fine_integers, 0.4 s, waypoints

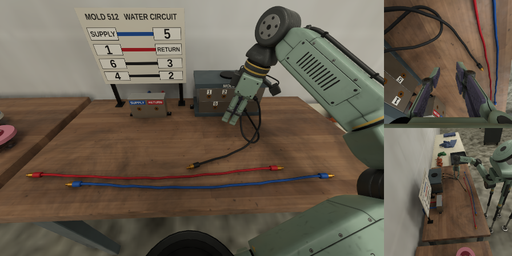R 624 -150 150, 9 21 -97, -92 40 0, 36. Base. Head -2 40. Camera 241 -3 417, 76 -3 -64, -4 -100 0
62366,-15042,15020,-16172,24611,1801,3564,0,0,0,-358,6998

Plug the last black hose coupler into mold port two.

57277,-8926,12933,-21429,20556,2504,3565,5,-1,0,-363,6995
